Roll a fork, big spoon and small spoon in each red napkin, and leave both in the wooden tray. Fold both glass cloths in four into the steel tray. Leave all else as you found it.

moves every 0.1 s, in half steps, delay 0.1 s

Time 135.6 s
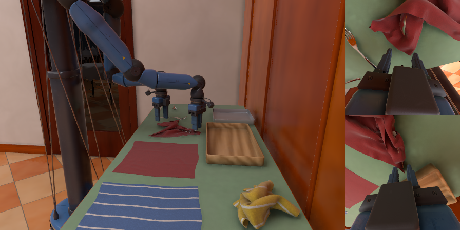C516 R532606554500600500562500578025e458527527 L485604588500600500434500424056e412544620

R500520500500504500493 L492532497498506499506
R502514501 L494524498498504499500
R502510501 L496516501500502500500
L498508499
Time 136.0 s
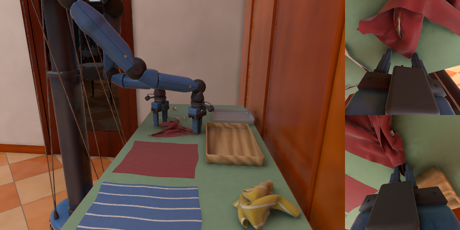C516 R532610553500600500564500577018e461525528 L483611587500600500431500427058e411544621

hold
hold
L500500500500500500488
hold
hold
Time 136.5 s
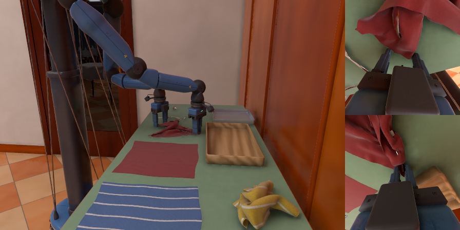C516 R532610553500600500564500577018e461525528 L483611587500600500431500427062e411544621

hold
L500500500500500500497
hold
L500502500500500500490
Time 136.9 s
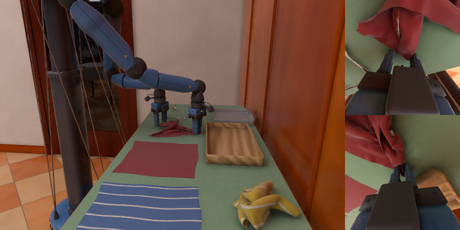C516 R532610553500600500564500577018e461525528 L483611587500600500431500427047e411544621

hold
L498500499
hold
hold
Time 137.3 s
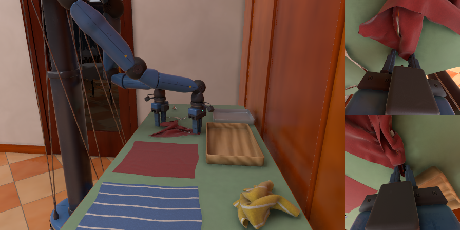C516 R532610553500600500564500577018e461525528 L483611587500600500431501427037e411544621

R500500500500500500494 L500500500499500502490
L500500500499500502490
L500502500500500500497
hold
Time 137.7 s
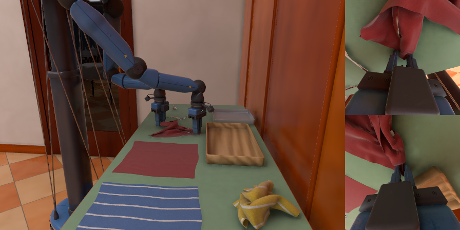C516 R532610553500600500564500577012e461525528 L483611587500600500431500427027e411544621

hold
hold
R500500500500500500496 L498500499500500500490
L498500499500500500490
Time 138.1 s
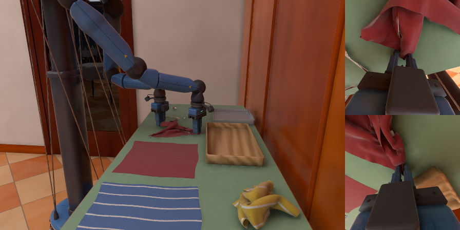C516 R532610553500600500564500577006e461525528 L483611587500600500431500427015e411544621

L500502500500500500497
hold
hold
hold
hold
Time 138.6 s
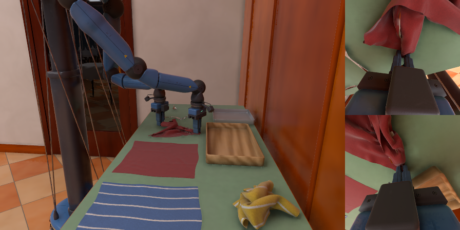C516 R532610553500600500564500577006e461525528 L483611587500600500431500427012e411544621

hold
hold
hold
hold
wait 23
